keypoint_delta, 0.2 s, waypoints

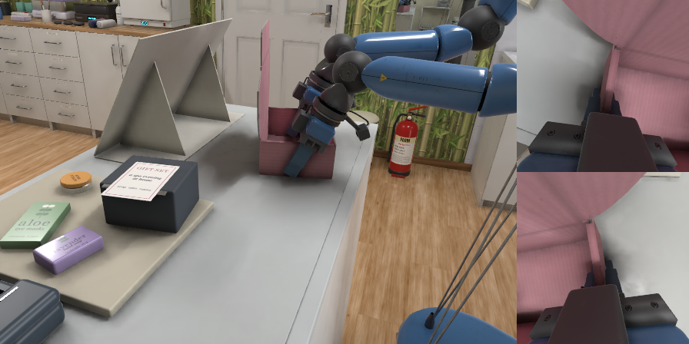R 96 361 984, -44 90 4, 9 0 100, 13. L 78 361 760, -44 90 4, 9 -1 100, 13. Base. Camera 381, 1 44 90, 100 -3 0

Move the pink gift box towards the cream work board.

R501491500499498509497498491 L496490496497500489499500507 B500500500
